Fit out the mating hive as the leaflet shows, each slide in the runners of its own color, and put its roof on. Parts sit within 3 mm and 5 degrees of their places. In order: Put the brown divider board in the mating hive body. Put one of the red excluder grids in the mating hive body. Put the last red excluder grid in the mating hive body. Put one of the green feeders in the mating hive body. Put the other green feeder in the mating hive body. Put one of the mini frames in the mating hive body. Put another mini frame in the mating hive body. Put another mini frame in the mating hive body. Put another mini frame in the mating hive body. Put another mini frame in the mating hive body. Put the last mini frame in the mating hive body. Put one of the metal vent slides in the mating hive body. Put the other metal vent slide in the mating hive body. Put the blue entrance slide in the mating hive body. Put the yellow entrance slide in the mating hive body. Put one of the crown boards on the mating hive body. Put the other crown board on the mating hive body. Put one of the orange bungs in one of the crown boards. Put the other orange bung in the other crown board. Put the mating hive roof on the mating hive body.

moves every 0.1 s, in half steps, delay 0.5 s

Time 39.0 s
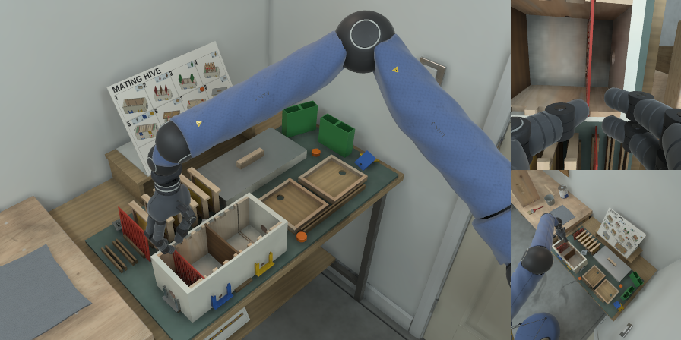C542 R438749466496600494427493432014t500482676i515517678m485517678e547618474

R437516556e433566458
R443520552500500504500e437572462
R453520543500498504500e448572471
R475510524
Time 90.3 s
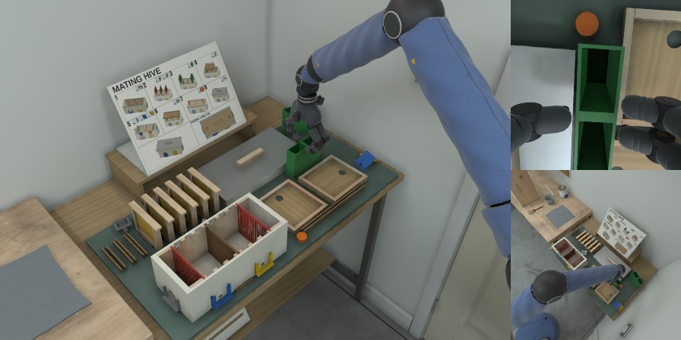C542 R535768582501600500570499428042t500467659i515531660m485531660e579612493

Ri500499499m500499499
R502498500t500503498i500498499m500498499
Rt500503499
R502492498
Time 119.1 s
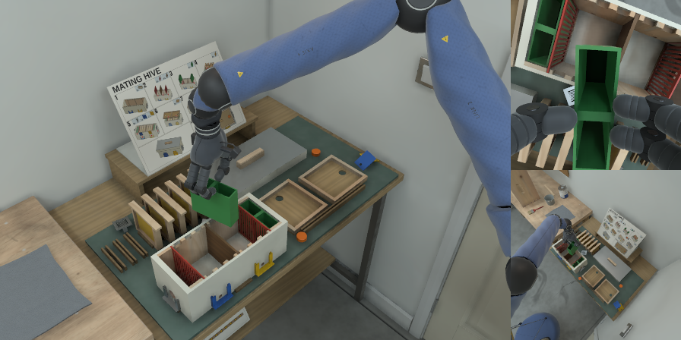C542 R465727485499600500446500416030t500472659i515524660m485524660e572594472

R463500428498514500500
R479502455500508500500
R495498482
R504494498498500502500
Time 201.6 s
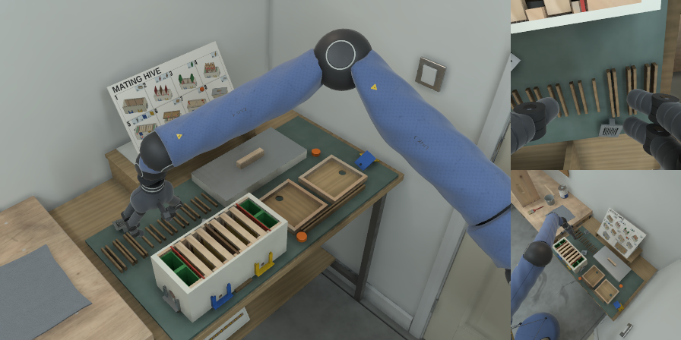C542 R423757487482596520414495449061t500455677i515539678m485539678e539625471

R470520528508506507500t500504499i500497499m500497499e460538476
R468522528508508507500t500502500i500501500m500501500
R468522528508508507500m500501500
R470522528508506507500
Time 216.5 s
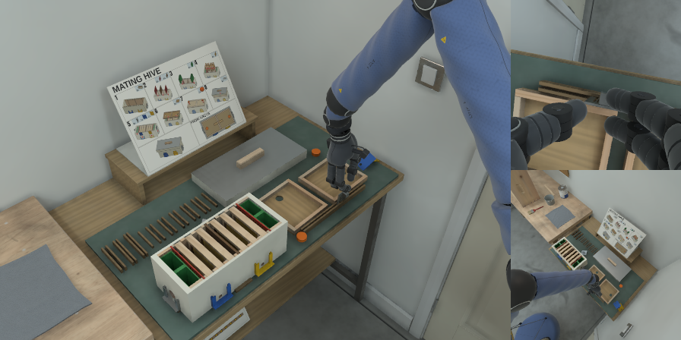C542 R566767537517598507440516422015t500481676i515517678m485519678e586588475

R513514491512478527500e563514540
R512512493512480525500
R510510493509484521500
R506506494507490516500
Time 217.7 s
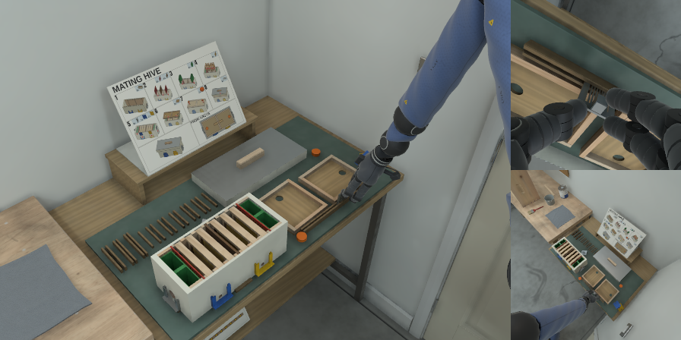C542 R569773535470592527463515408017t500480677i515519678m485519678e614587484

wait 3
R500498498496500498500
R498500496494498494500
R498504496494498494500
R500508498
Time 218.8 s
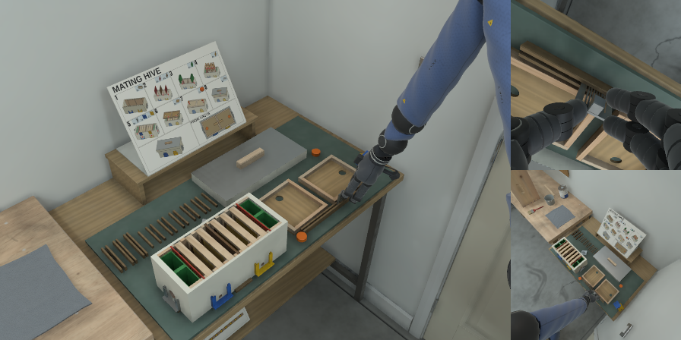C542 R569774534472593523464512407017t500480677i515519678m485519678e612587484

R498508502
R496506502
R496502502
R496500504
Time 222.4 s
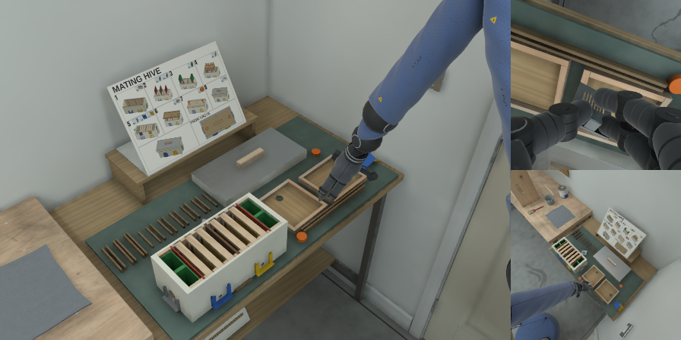C542 R550760522478593528446512416003t500485676i515506677m485513679e609577471

R418452441500526500500i500498499m500492497e498548556
R420452445500526500500t500506497m500491497e484560567
R418458443502526500500t500507497i500497499m500490496e451554547
R414466439502528500500t500508497m500489496
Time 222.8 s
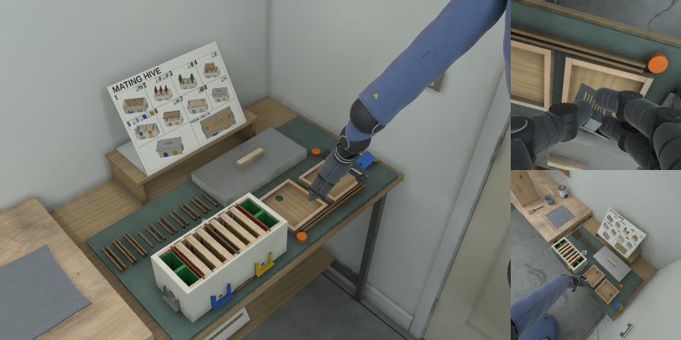C542 R539752514481593530437512423003t500485676i515507677m485514679e615579474

R412478433502528500500i500498499
R410486432502528500500
R410492434502528500500e376520472
R410496438500528500500e378524466
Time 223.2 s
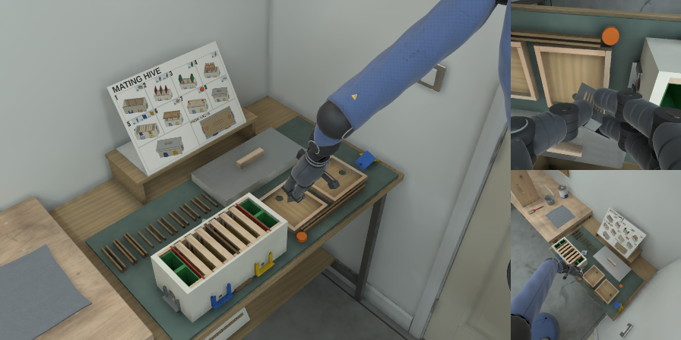C542 R522742502486593533423512437002t500486676i515506676m485514679e612588485

R412498437500528500500e385526461
R416498437500528502500e391530457
R416496439500526502500e395528453
R418496439500526502500e397530448
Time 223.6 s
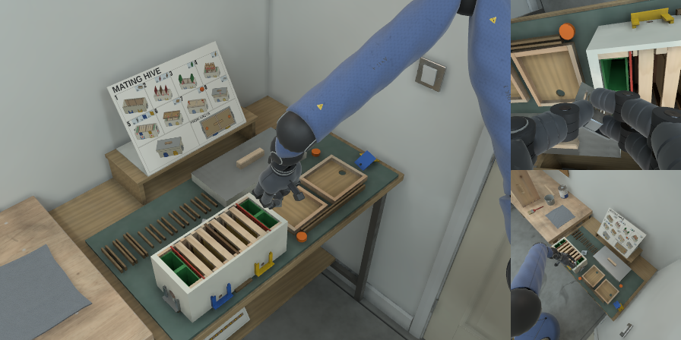C542 R503738488494593537412513454000t500486676i515504675m485514679e589591479

R418498439500526502500e400532442
R416498437500526502500
R416496439500526500500
R416496439500526500500
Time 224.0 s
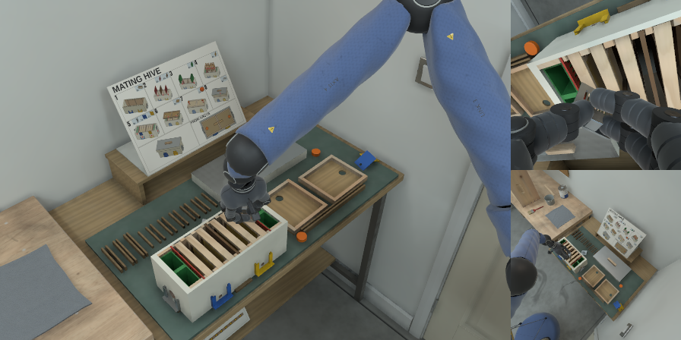C542 R484738474503593537404513474000t500486676i515503675m485514679e566595468

R416498439502526502500
R414498437502528502500e412544407
R414496435500528502500e414548401
R412496435500528502500
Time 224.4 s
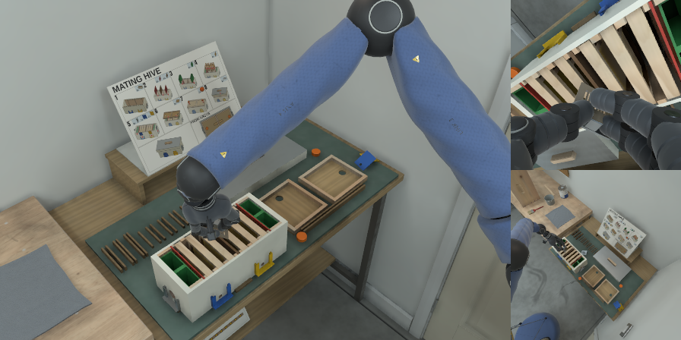C542 R466738461510592537401514494000t500486676i515503675m485514679e546600454

R418508441500526502500
R435540452500520502500
R458568469500512502500
R483582489500506502500
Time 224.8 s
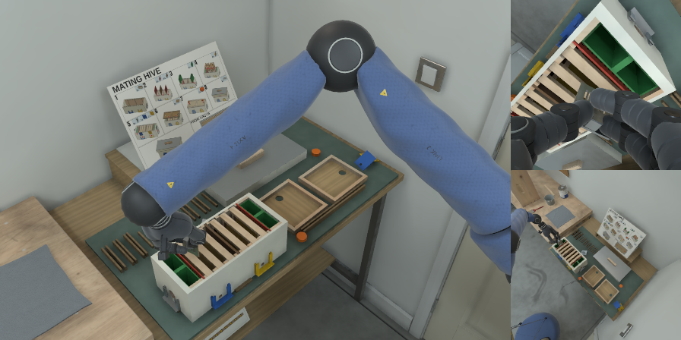C542 R445738446520592534403514518000t500486676i515503675m485514679e528608434

R504582502
R517568511
R521548515498500502500
R519526515t500506497
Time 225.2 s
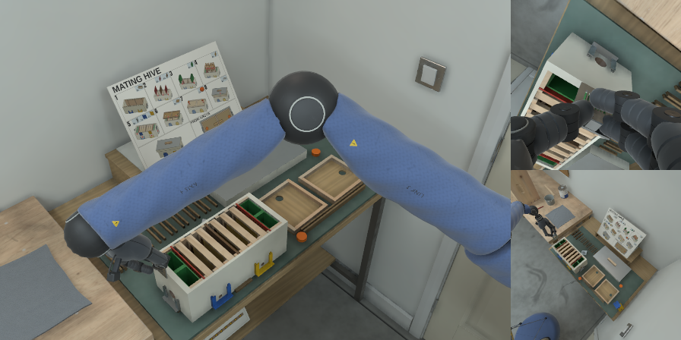C542 R431744436525592531406514532000t500486676i515503675m485514679e514622418

R517510511t500505498i500501501
Rt500502499i500503502m500491497
Rm500492497
hold
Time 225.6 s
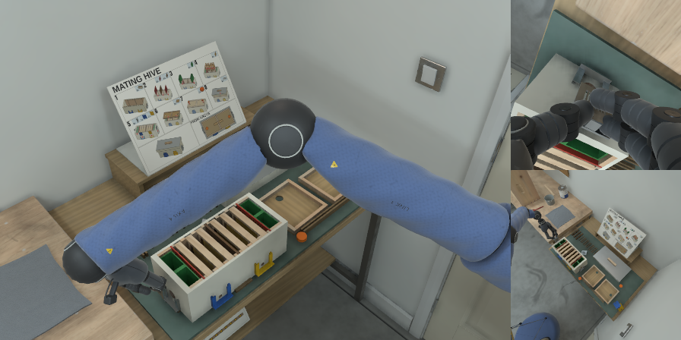C542 R431761436525592531407514534000t500486676i515503675m485514679e511630423

hold
Ri500501500
hold
R504494502
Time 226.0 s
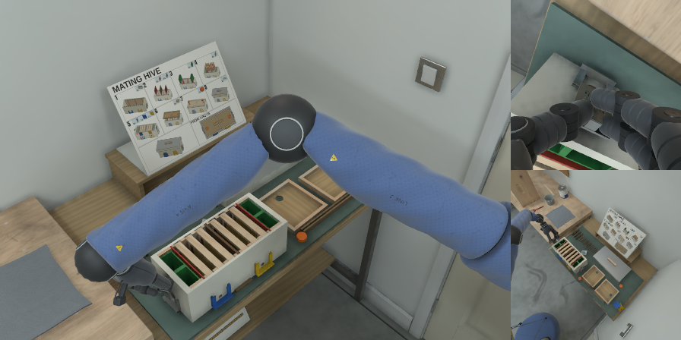C542 R434764438525592530407514534002t500485676i515505676m485513679e512630426

R506494504
hold
hold
hold
R504496500502502500500
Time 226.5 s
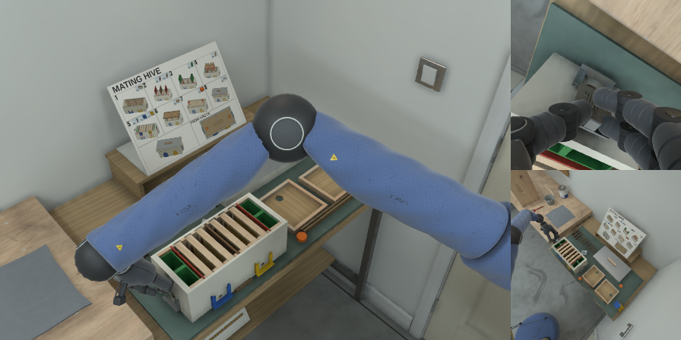C542 R434764439525592530407514534003t500485676i515507677m485513679e512630426

R506498500502502498500
R508500501
R510500503502500496500
R512500505504502496500
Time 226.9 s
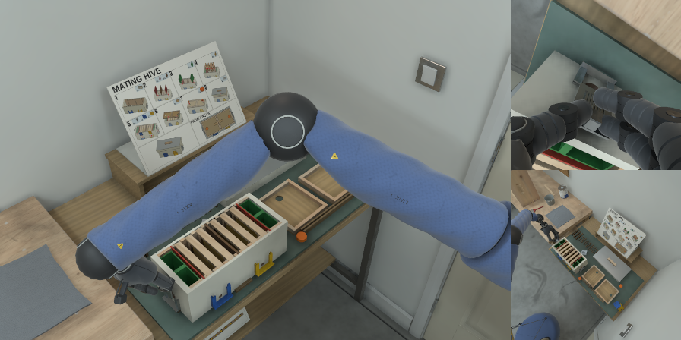C542 R434763439525592530407514534003t500485676i515507677m485513679e512630426

R510502503504502496500
R508506503
R506510502
R506512502498500502500
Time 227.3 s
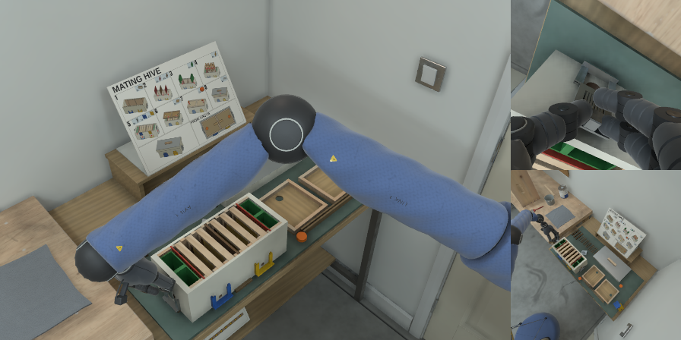C542 R435764440527591531408515535003t500485676i515507677m485513679e512631425

R506514502496500504500
R506516502496500504500
R506520502496500504500
R504524500
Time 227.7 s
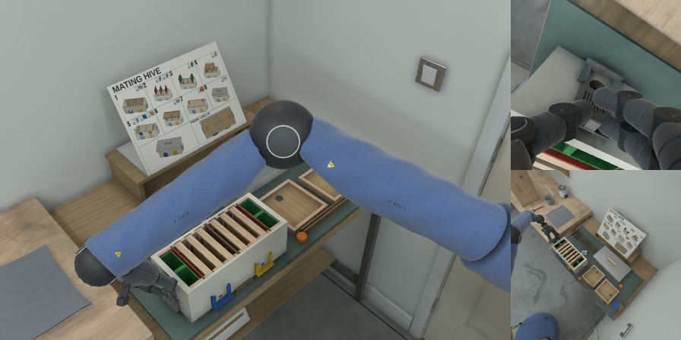C542 R436766440529590532408516536003t500485676i515507677m485513679e511632424

R504524500498500502500t500504499i500499500
R504520500t500503499i500501500
R504510500
R504502500
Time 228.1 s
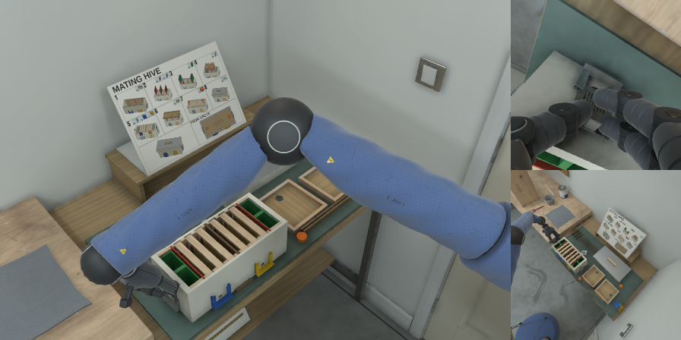C542 R437770441526592530408515536003t500485676i515507677m485513679e511634429

hold
R504498500t500504499i500499500
hold
Rt500503499m500494498
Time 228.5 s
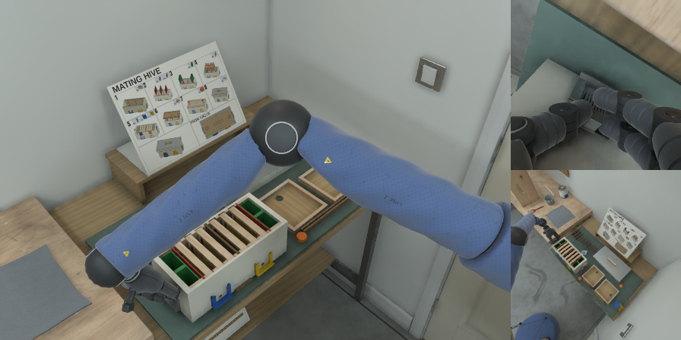C542 R437775441526592529408514535003t500485676i515507677m485513679e511636430

Rt500501500i500501500m500498500
Rt500499500m500501500
Rt500497500i500503500m500502500
Rt500496500i500504500m500503499
Rt500495500i500505500m500504499
Rt500493501i500509501m500505500
Rt500492501i500508501m500504500
Rt500492501m500502500
Rt500492502
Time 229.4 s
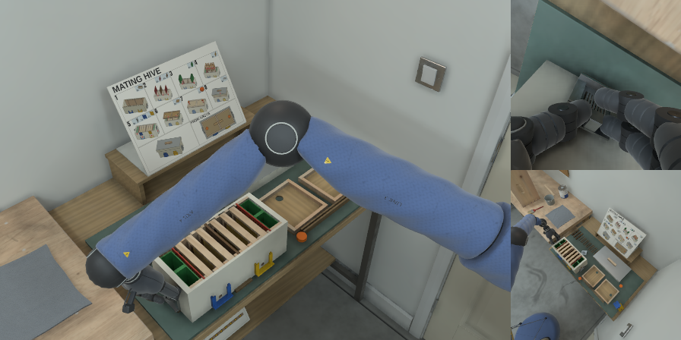C542 R437775441526592529408514536006t500484676i515509677m485515679e511636430

Rt500492502
R504494500t500492502i500501500
R502492498t500492502
R498480494t500493502
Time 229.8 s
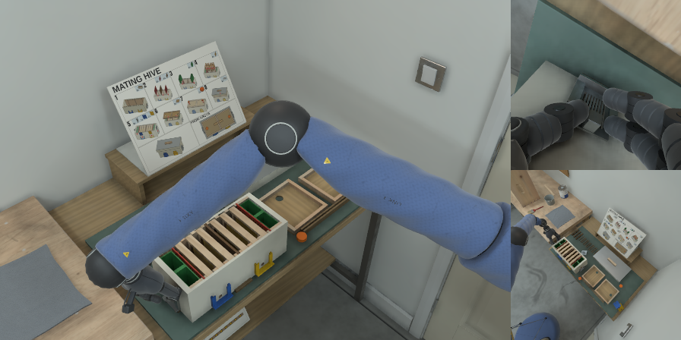C542 R436776440525592529408514536017t500480675i515518678m485520678e511636430

R495466490t500494502
R491450489t500497502m500499500
R491444487t500505500
R491452489t500507499
R496470494t500507499
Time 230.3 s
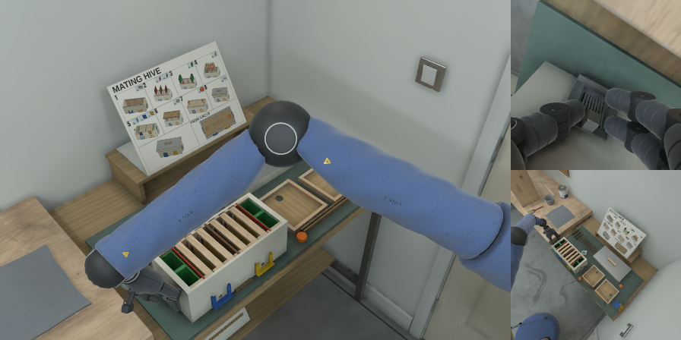C542 R436775440525592529408514536021t500476676i515519678m485520678e511636429

R500486498
hold
hold
R504494498
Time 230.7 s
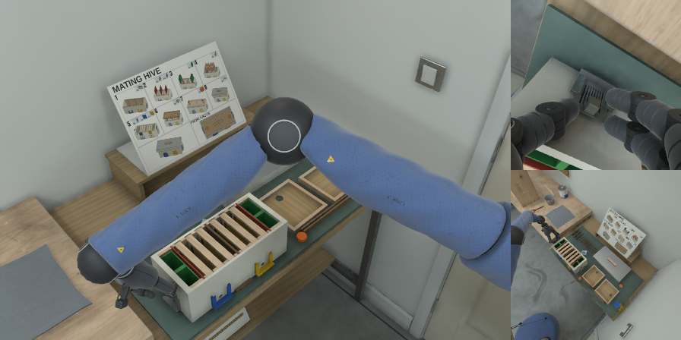C542 R434765438525592529408514535023t500474678i515519678m485519678e512631426

hold
hold
hold
hold
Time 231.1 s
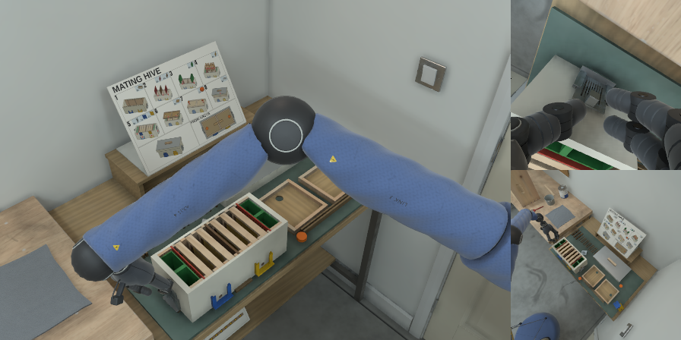C542 R433763438526592529408514536018t500479677i515519678m485519678e512631425

R502496498
hold
R504496498
hold
R493484508500496500500t500492500i500508501m500508500
R473462522500488500500t500484500i500516501m500516500
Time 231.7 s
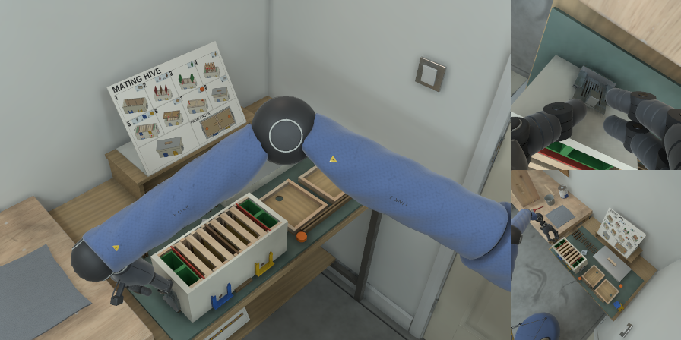C542 R433763437526592529408514535017t500479677i515519678m485519678e512631425

R464450532502478502500t500483499i500518500m500518499
R466450540504468504500m500513500
R475458544504464504500
R485466543502462504500t500498500
R494478538502462504500e517492543
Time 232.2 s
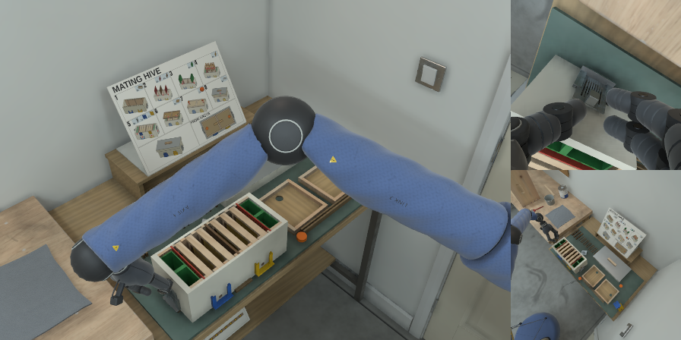C542 R431761439525592530407515533024t500476677i515522678m485522678e511630423

R500484536502462504500e521494555
R504490538502464504500e524496559
R506490536502464504500e526500566
R508492534502462504500e530500566
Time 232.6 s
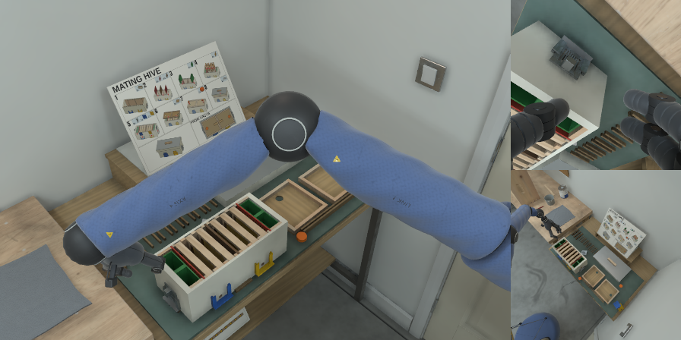C542 R424752447516592536401513511054t500461676i515538678m485538678e515624424

R510494533502462504500
R510496533502462504500
R510496533500464504500
R512498533500464504500
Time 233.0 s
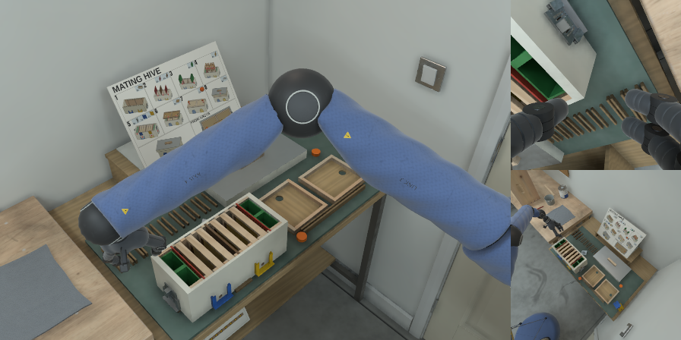C542 R423750457501592540402510480055t500461676i515538678m485538678e522621438

R512498535500462506500
R512496535500462506500
R514498533498462504500
R514500533498462504500e542504557
